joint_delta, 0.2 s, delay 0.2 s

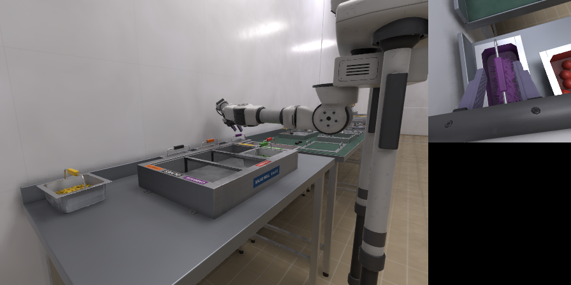R joints 8 89 78 44 64 71 55, 811 -487 142, -15 -67 -73, -98 22 0, 40. Torso joints 630. Base. Camera 201 824 312, 51 -84 -17, -86 -52 -2

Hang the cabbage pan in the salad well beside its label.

R517475507481507480518500 B500500500
